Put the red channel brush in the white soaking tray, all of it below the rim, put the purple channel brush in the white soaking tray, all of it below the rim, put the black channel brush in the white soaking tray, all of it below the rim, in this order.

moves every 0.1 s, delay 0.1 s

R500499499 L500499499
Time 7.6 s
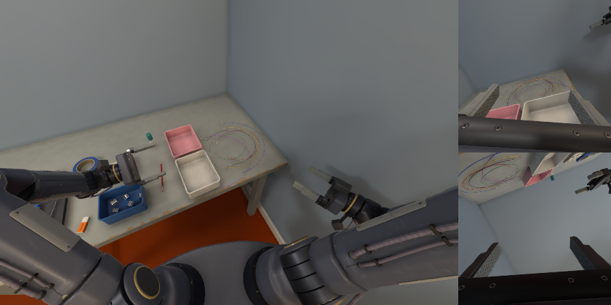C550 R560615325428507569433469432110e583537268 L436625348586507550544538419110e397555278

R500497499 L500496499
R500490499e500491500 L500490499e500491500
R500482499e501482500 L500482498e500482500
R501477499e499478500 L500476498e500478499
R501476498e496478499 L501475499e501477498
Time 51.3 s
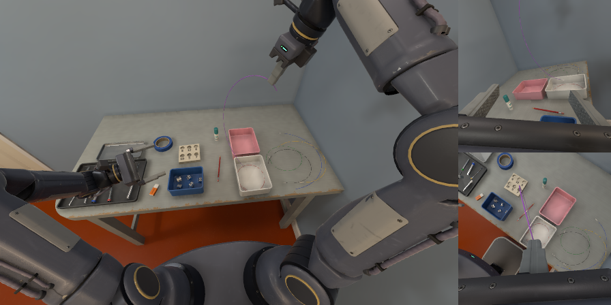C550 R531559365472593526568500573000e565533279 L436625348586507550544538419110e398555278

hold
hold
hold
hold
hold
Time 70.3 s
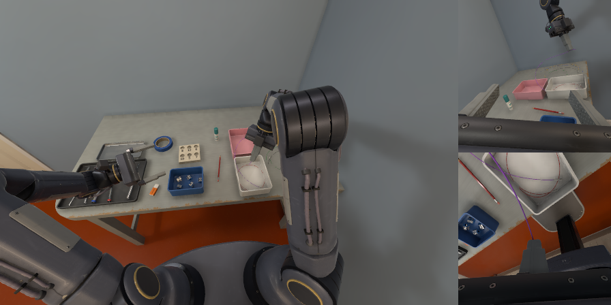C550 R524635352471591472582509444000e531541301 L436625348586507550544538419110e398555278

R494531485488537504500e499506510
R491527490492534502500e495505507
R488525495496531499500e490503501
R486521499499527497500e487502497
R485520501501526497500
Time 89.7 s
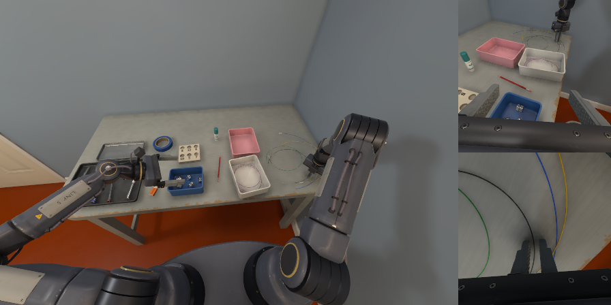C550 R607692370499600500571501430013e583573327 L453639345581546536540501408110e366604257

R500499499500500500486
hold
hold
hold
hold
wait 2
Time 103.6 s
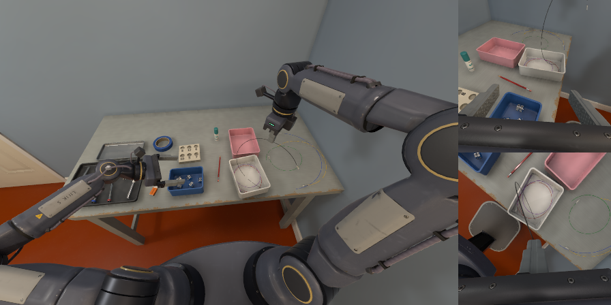C550 R539610355497600502562500579000e568534283 L453639346581546536540501408110e366604257

R495537512493505492500
R494536513494506492500e471513537
R495536514494508493500e470516537
R495535513495509494500
R500534510497514496500
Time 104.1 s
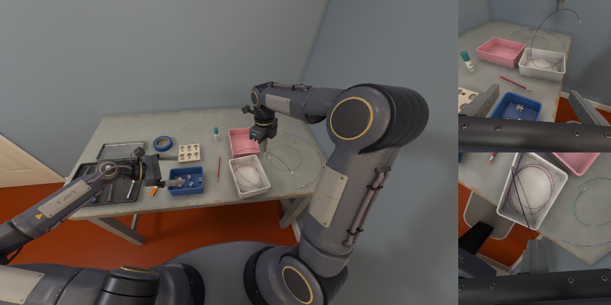C550 R535630362512598487569501572000e553540302 L453639345581546536540501408110e366604257

R505531507499520498500
R508530504500525499500
R511529502501529500500
R511528501501530501500
R511528501501530501500
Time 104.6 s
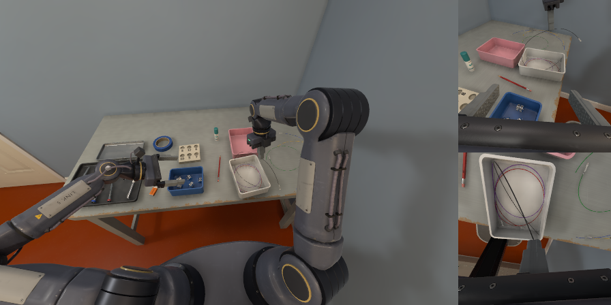C550 R537648366510597479592499539000e548548314 L453639345581546536540501408110e366604257

R508527500501531501500
R505525498500532501500
R501524495500535501500
R496524493501537502500
R492522491501537502500
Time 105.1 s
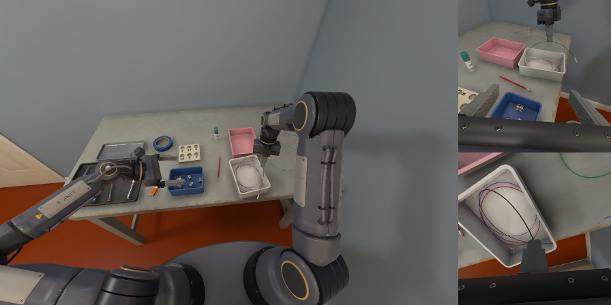C550 R541663366495597478598500478000e549553320 L453639345581546536540501408110e366604257

R492522491499538503500
R492521491498538504500
R492522490497538504500
R491520490495537503500
R492519490494537502500
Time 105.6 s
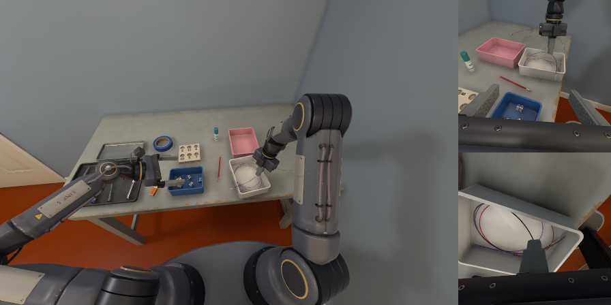C550 R536676361477596486559503419000e550556323 L453639345581546536540501408110e366604257

R492515490495535497500
R492512489495533493500
R492509488495533490500
R493508488496532488500
R492508489497532488500
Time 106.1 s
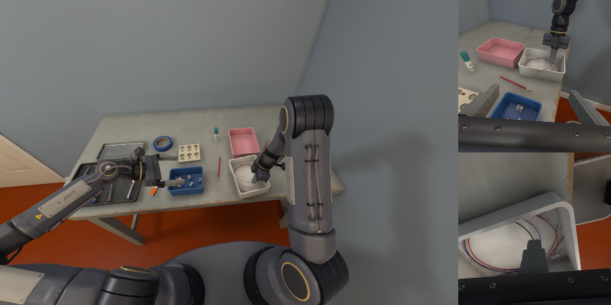C550 R531684356477597493496492400000e541557323 L453639345581546536540501408110e366604257

R492508489498532488500
R493508489499532489500
R493507489501529490500
R494505491501520493500
R494503493501511495500
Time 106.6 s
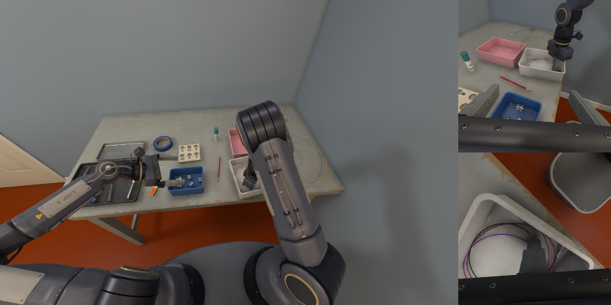C550 R527688350497600498439497421000e516560317 L453639345581546536540501408110e366604257

R495502494
R495501495500499499500
R496500497499497500500
R498499498500497500500
hold
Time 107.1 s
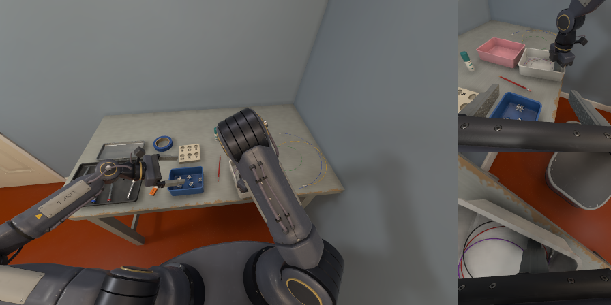C550 R524690348501600499433500426000e509562314 L453639345581546536540501408110e366604257

hold
hold
hold
hold
hold
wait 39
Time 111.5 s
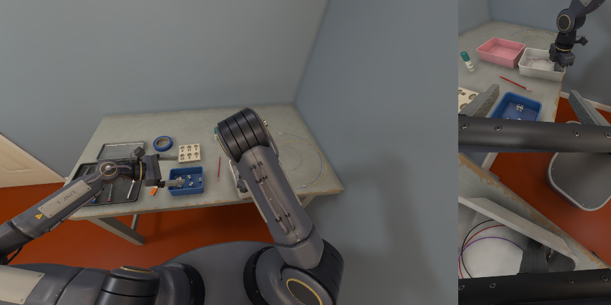C550 R524689348501600499434500425000e509561314 L453639345581546536540501408110e366604257

hold
hold
hold
R501500499500500500526
hold
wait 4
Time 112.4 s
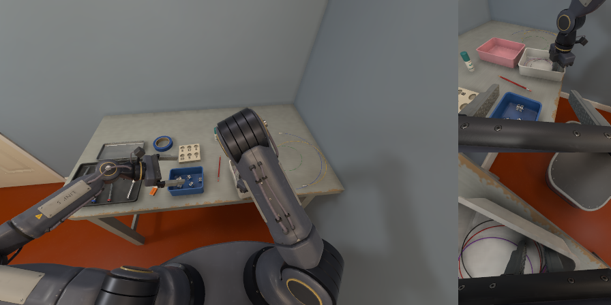C550 R524690347502600499434500425026e509562314 L453639345581546536540501408110e366604257

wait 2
R501496500
R501491499
R501484499
R501479499
R502473499
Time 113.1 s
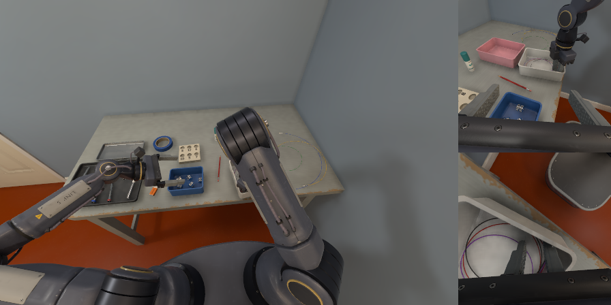C550 R524686348501600499434500425026e509559311 L453639345581546536540501408110e366604257

R504469500501499500500
R510469502504497499500
R517472504507494498497
R526477507511490496500
R534481510514487494500
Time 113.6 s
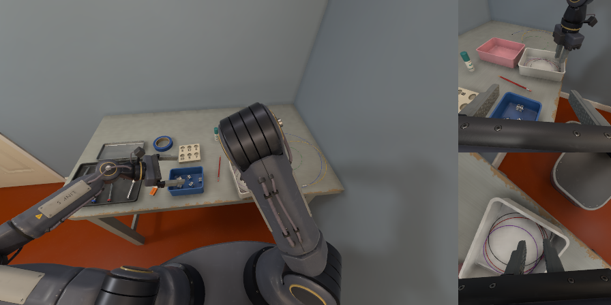C550 R528670349503600505438506422026e512549301 L453639345581546536540501408110e366604257

R541486512517485492500
R547488514519484491500
R549490514520483489495
R550490514520483487493
R550489514519484486500
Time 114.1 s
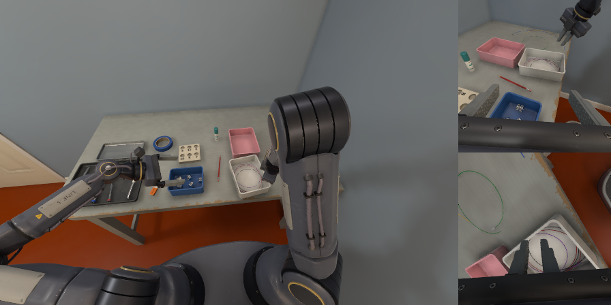C550 R550663356511592538466539415018e533540298 L453639346581546536540501408110e366604257

R548489513517485486500
R548493511511485486500
R547498509503486488500
R546504507495486490500
R545508505489486492497
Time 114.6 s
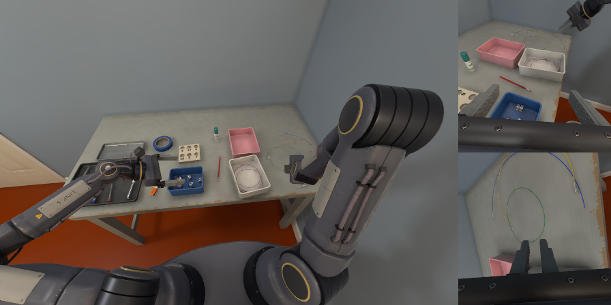C550 R576659363516576562503563422016e561540301 L453639346581546536540501408110e366604257

R540511502485487495500
R538512500482488496500
R537512499481488497500
R539513500480487498500
R542514499479485500500
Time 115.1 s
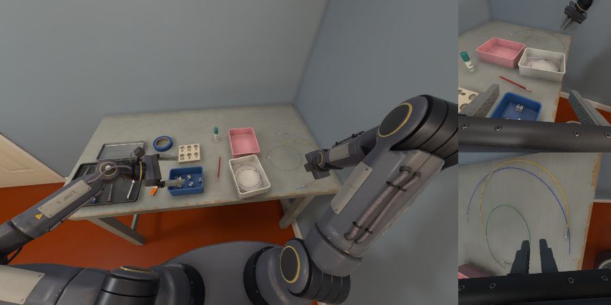C550 R597665365511590542530537412013e581546299 L453639346581546536540501408110e366604257

R541515499479484502500
R539516499480485502500
R532518499484487502500
R525520499488490502500
R516522499492493502500
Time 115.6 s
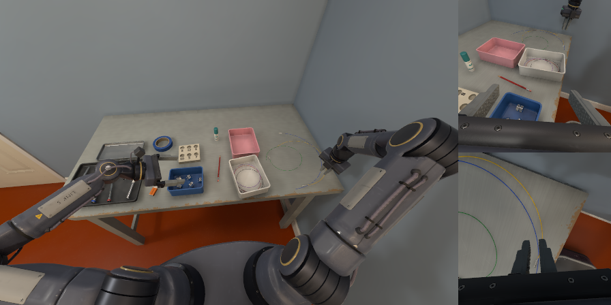C550 R618674365502600509554506416013e598562306 L453639346581546536540501408110e366604257

R510523499495496501500
R504520499
R501516499
R500511499
R500507499500500500500
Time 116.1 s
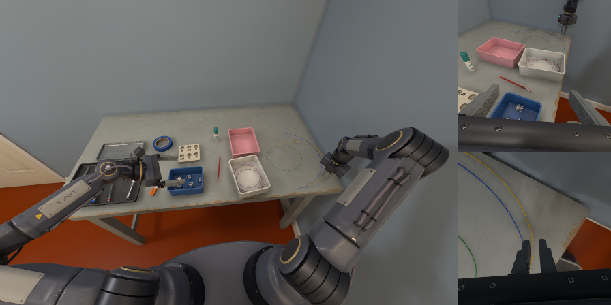C550 R623685365500600500560500420013e602573312 L453639345581546536540501408110e366604257

hold
hold
hold
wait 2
R499499499
hold
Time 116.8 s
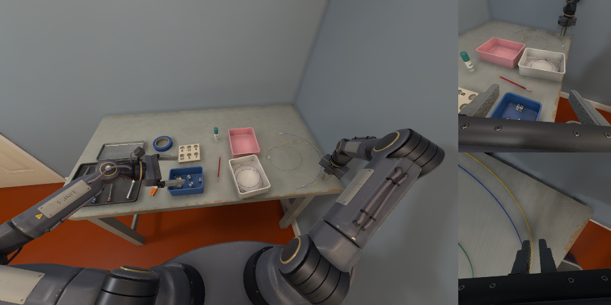C550 R623687365500600500560500420013e602574313 L453639345581546536540501408110e366604257

R499499500
hold
hold
hold
R500501499500499500500
R500503499500498500500
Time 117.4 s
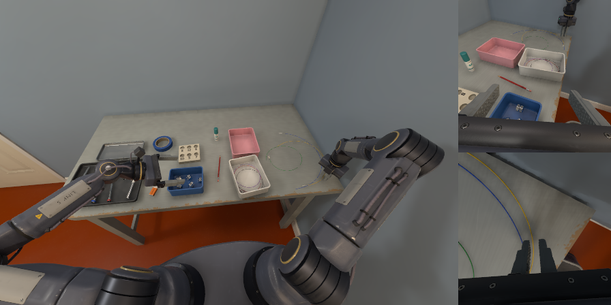C550 R623687365500600500560500420013e602574313 L453639345581546536540501408110e366604257

R500504499500498500500
R500505499500497500500
R500505499
R500505499
R500504499
